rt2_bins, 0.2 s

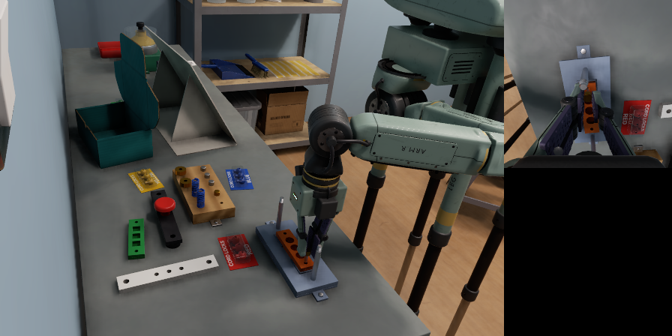R 562 233 72, 0 0 -100, 100 -8 0, 11. Base. Camera 920 764 611, -34 -79 -51, -93 35 7

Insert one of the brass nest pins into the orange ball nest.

0 128 128 124 128 128 128 255 128 128 128
